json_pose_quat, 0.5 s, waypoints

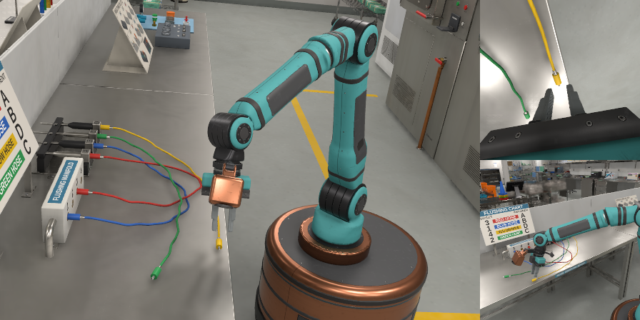R 692 385 57, 12 31 -94, -93 36 0, 26. Camera 1182 1434 785, -40 -81 -43, -91 39 10
{"arm": {"position": [0.692, 0.385, 0.057], "rotation": [0.139, -0.555, 0.814, 0.096], "gripper": 0.026}}

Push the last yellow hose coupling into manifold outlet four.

{"arm": {"position": [0.697, 0.384, 0.015], "rotation": [0.144, -0.559, 0.811, 0.099]}}
